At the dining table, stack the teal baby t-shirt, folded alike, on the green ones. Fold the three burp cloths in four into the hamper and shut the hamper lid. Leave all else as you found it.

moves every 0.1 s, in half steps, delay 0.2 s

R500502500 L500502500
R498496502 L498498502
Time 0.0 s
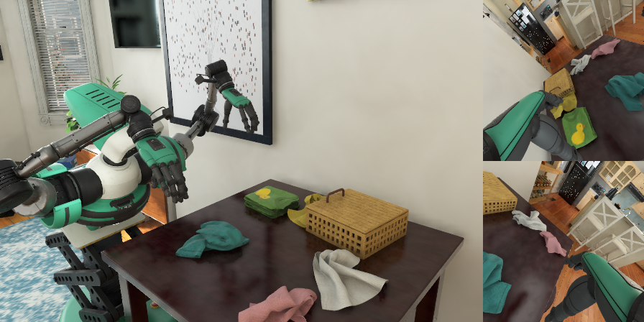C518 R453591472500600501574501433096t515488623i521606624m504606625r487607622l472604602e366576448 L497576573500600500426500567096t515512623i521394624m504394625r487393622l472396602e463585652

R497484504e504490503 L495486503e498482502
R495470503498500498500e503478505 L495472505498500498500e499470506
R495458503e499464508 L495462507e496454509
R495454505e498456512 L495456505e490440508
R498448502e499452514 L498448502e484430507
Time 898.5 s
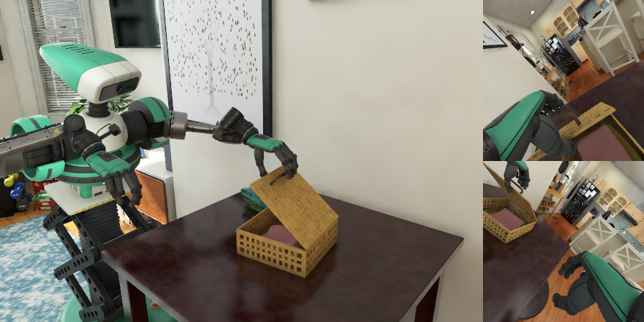C518 R427596469514599491583483447036t515521624i523572626m507573625r490540566l479539559e322570450 L525595501530593478425537554061t515491624i521415625m504416625r488415622l473413609e491589606

L489518506498500500500
L489518506
L490518508
L490518508500500498500
L490520508
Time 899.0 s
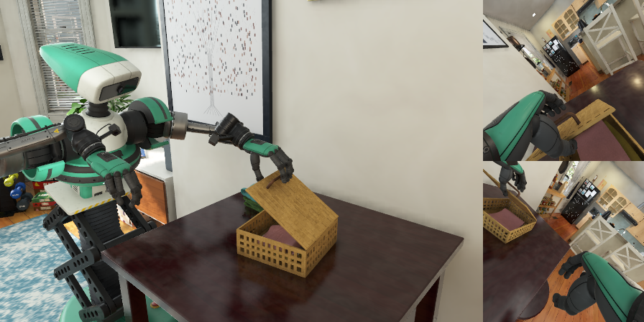C518 R427596469514599491583483447036t515521624i523572626m507573625r490540566l479539559e322570450 L522599503531592477425539554061t515491624i521415625m504416625r488415622l473413609e490591610

L490520508498500498500
L491520506
L491520506
L491520506
L493520505
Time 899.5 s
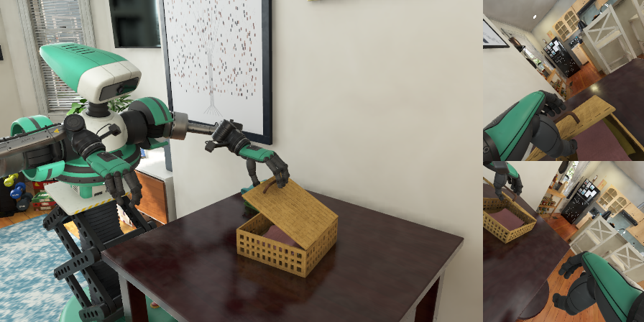C518 R427596469514599491583483447036t515521624i523572626m507573625r490540566l479539559e322570450 L520604505533591476426541554061t515491624i521415625m504416625r488415622l473413609e489593613

L493520505
L493522505
L493522505t500499500
L493522505
L493522505
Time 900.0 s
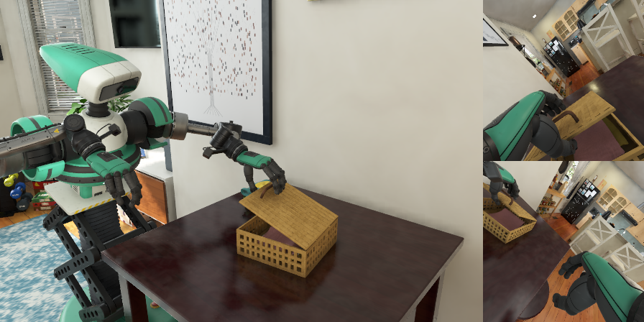C518 R427596469514599491583483447036t515521624i523572626m507573625r490540566l479539559e322570450 L518610507533591476426541554061t515491624i521415625m504416625r488415622l473413609e488594615

L495522505
L495520505
L495522503
L495522503
L495522503
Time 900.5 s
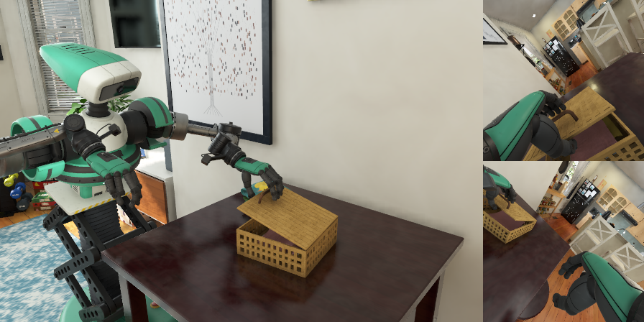C518 R427596469514599491583483447036t515521624i523572626m507573625r490540566l479539559e322570450 L516615508533591476426541554060t515491624i521415625m504416625r488415622l473413609e488596617

L496522501e501496506
L498520502
L498518502
L498516502
L500512500t499499501
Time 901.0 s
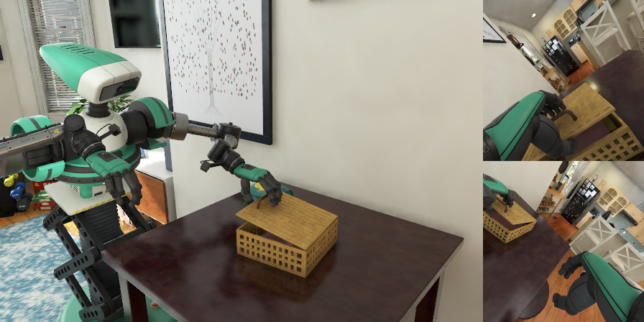C518 R427596469514599491583483447036t515521624i523572626m507573625r490540566l479539559e322570450 L516620508533591476426541554060t515491624i521415625m504416625r488415622l473413609e487597618

L500508500
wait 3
Lt500498499
hold
L500504502t501499499
L498504502
L496504501
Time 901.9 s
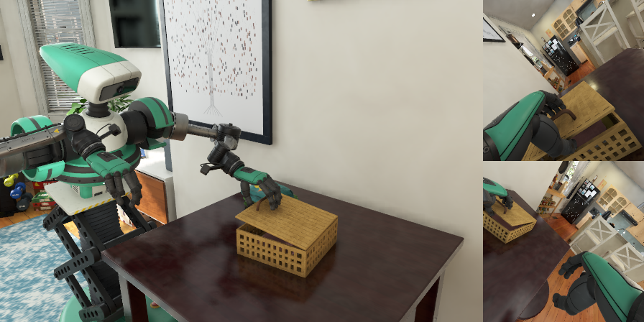C518 R427596469514599491583483447036t515521624i523572626m507573625r490540566l479539559e322570450 L515622509533591476426541554059t515490624i521415625m504416625r488415622l473413609e487597619

L495504503
L497506504
L497506504
hold
L497504504
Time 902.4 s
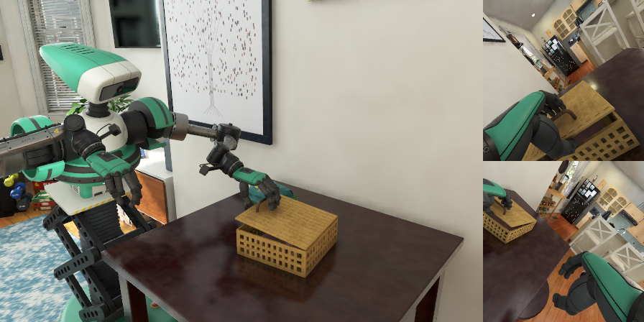C518 R427596469514599491583483447036t515521624i523572626m507573625r490540566l479539559e322570450 L515623509533591476426541554060t515490624i521415625m504416625r488415622l473413609e487598619

L495504503t500500501
L495504503
L495504503
L495504503
L496504501
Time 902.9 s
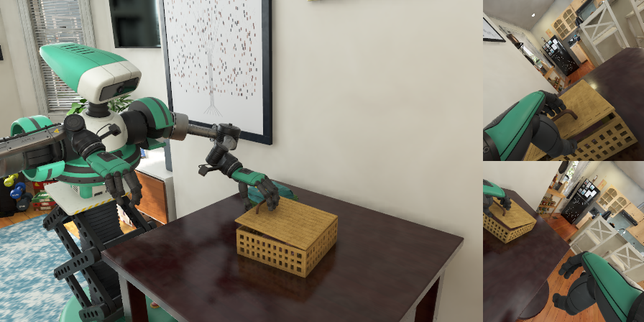C518 R427596469514599491583483447036t515521624i523572626m507573625r490540566l479539559e322570450 L514624510533591476426541554060t515491625i521415625m504416625r488415622l473413609e486598620

L496504501t499500500
L496506501
L497506504
L497504504t500500499
L495502503
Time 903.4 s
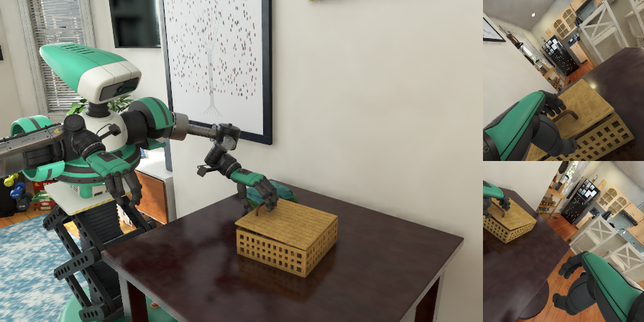C518 R427596469514599491583483447036t515521624i523572626m507573625r490540566l479539559e322570450 L513624510533591476426541554060t515491625i521415625m504416625r488415622l473413609e486598621

L495502503
hold
L498502502
L498502502
L498502502
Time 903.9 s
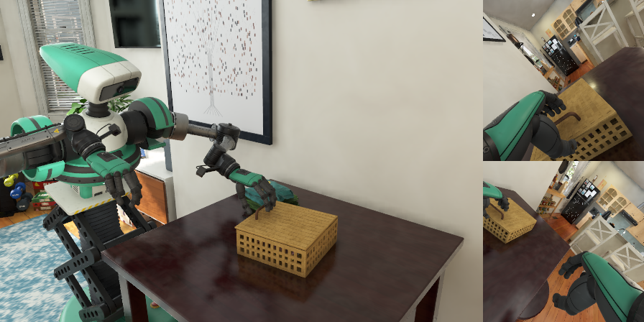C518 R427596469514599491583483447036t515521624i523572626m507573625r490540566l479539559e322570450 L512625511533591476426541554060t515491624i521415625m504416625r488415622l473413609e486598621

hold
hold
hold
L500498500502500502500t500494500i500505500m500505500r500505500l500506500
L500494500503500505500
L502492498504500509500t500494500i500505500m500505500r500505500l500506500
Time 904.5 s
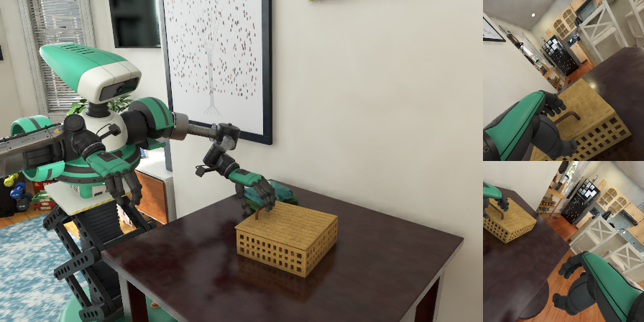C518 R427596469514599491583483447036t515521624i523572626m507573625r490540566l479539559e322570450 L511625511533592477426540554060t515491624i521416625m504416625r488415622l473413609e486598622

L504492499506500511500t500499500i500501500m500501500r500504500
L502492498508500512500t501495500i499503500m500502500
L503496496510500512500t500499500i500502500m500502500
L505500497510500512500t500497500i500502500
L507502495508502512500t500491499i500505499m500504499
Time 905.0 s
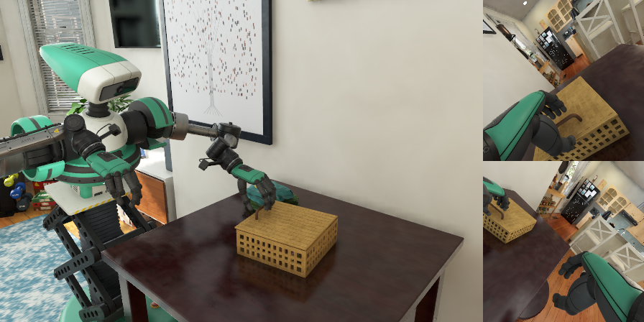C518 R427596469514599491583483447036t515521624i523572626m507573625r490540566l479539559e322570450 L512622511524595482423530556047t515483624i521422625m504422625r488422622l473420609e487596619

L507504493508500512500t500500501i500501500m500501500
L509508496508500512500
L507508495506500509500
L505506497505500505500t500502500m500499500
L502504498
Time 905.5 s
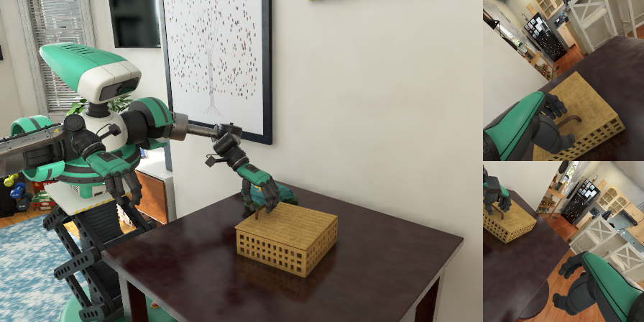C518 R427596469514599491583483447036t515521624i523572626m507573625r490540566l479539559e322570450 L513623510513599490420517558043t515482625i521424625m504424625r488422622l473421609e488596614

hold
hold
Lt500496500i500502500m500503500r500503500l500503500
Lt500494500i500505500m500505500r500505500l500506500
Lm500505500r500505500
Lt500495500i500504500m500505500r500506500l500505500
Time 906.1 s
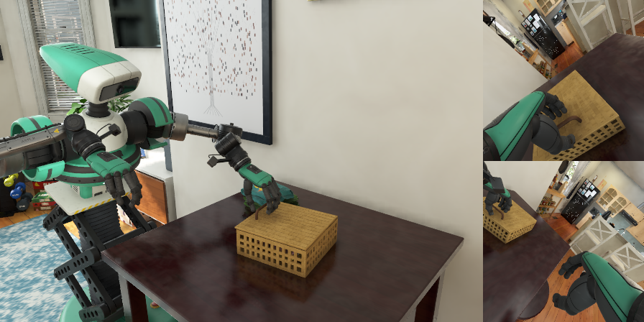C518 R427596469514599491583483447036t515521624i523572626m507573625r490540566l479539559e322570450 L514624510512599491420514558041t515481625i521425625m504425625r488424622l473422609e488596613

L500502500t500495500i500504500m500505500r500506500l500505500
Lt500495500i500504500m500505500r500506500l500505500
Lt500495500i500504500m500505500r500506500l500505500
Lt500494500i500504500m500505500r500506500l500505500
Lt500495500i500504500m500505500r500506500l500504500
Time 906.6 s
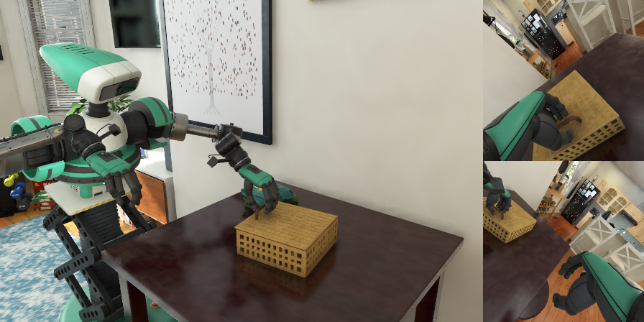C518 R427596469514599491583483447036t515521624i523572626m507573625r490540566l479539559e322570450 L514624510512599491420514558026t515473625i521432625m504433625r488433622l473431609e488596613

Lt500494500i500504500m500505500r500506500l500504500
Lt500494500i500504500m500505500r500506500l500504500
Lt500494500i500505500m500505500r500506500l500504500
Lt500494500i500505500m500505500r500506500l500504500
Lt500494500i500505500m500505500r500505499l500504500
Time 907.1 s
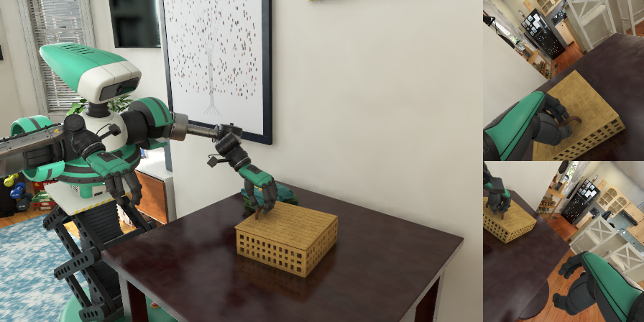C518 R427596469514599491583483447036t515521624i523572626m507573625r490540566l479539559e322570450 L514624510512599491420514558010t515465625i521438625m504441625r488443622l473438609e488596613

Lt500499499i500505500m500505500r500501499l500504500
Li500505500m500505500l500504500
Li500505500l500504500
Lt500491498i500502499m500501499l500506500
Lt502480493i499507496m500503497r500502499
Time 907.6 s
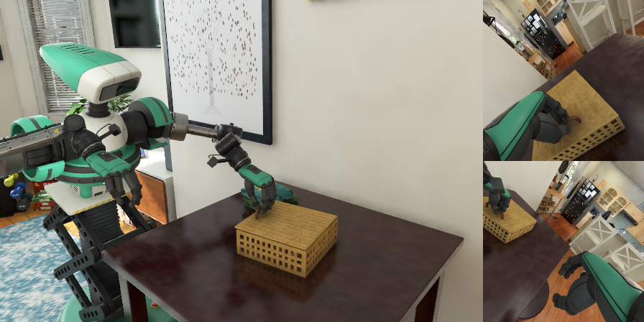C518 R427596469514599491583483447036t515521624i523572626m507573625r490540566l479539559e322570450 L514624510512599491420514559000t515462625i521446626m504448626r488445622l473444609e488596613

Lt503470487i499512494m500506496r500504498
Lt504469485i499514493m501507496
Lt504471486r501504498l501503499
Ll501504499
Lt503472486
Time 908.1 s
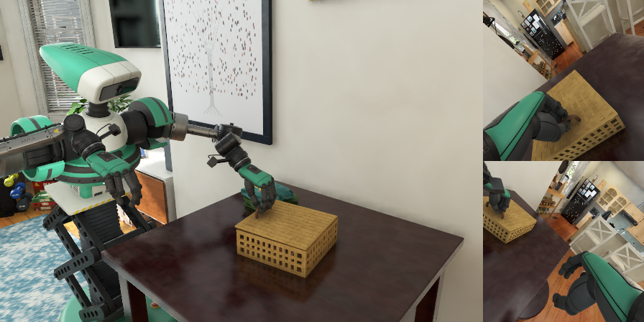C518 R427596469514599491583483447036t515521624i523572626m507573625r490540566l479539559e322570450 L514624510512599492420514559000t515458624i521448624m504450624r487446621l472447610e489596613

Lr500503499
Li498512495
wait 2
L505502497i499513494m499505498r501504498l502505498
L509502494
L516502491
L521502487497498504500
L525502486m501502498r500501500l500502499
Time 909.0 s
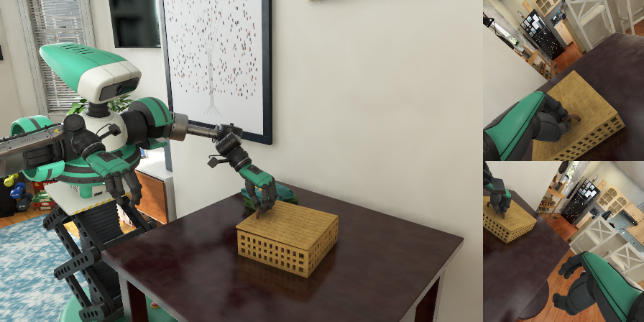C518 R427596469514599491583483447036t515521624i523572626m507573625r490540566l479539559e322570450 L515624509512599492421514559000t516458624i523448624m504451624r488447621l473448609e489596612

L527504487
L528504489t503473486m501504498l500501500
L528504491e504492489
L526502492r500501500e504490491
L526502492500498500500
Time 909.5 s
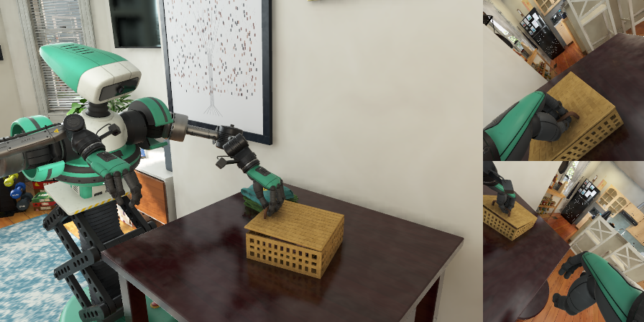C518 R427596469514599491583483447036t515521624i523572626m507573625r490540566l479539559e322570450 L520624505511599491420514559000t515453622i523448624m504451623r488449620l473449609e489597608

L523502494l500502499
L523504498r500501500
L522504500
L522502500498502500500
L522502502r500501500
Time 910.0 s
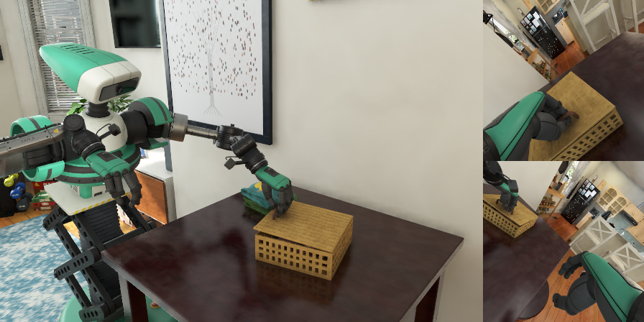C518 R427596469514599491583483447036t515521624i523572626m507573625r490540566l479539559e322570450 L526624504510599491420513558000t515453622i524448624m505452624r488450620l473448609e489596606

L524504504500502500500l500501500
L525504507
L527502509500502500500r500501500
L527502511500504500500l500502499
L528502511
